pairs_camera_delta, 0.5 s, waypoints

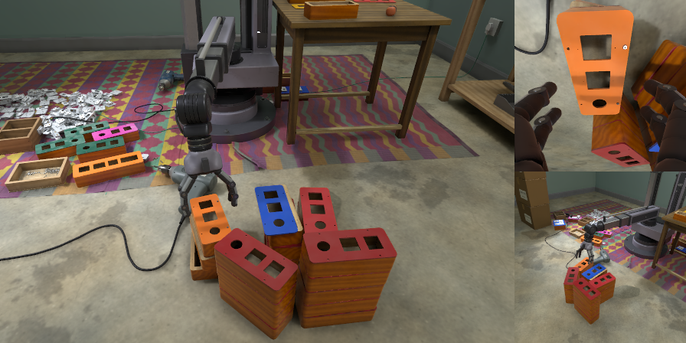R -123 84 860, 10 94 32, 94 -19 27, 104, tips 18 -60 147, 18 60 147, -18 60 147, -18 -60 147. Camera 762, 1 -80 -59

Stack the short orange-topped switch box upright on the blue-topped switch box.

position x=-1 y=+50 z=+37 rotation rx=+0.1 ry=+0.0 rz=+0.0 grip=+1 thumb thumb_x=+0 thumb_y=+0 thumb_z=+0 index index_x=+0 index_y=+0 index_z=+0 middle middle_x=+0 middle_y=+0 middle_z=+0 ring ring_x=+0 ring_y=+0 ring_z=+0
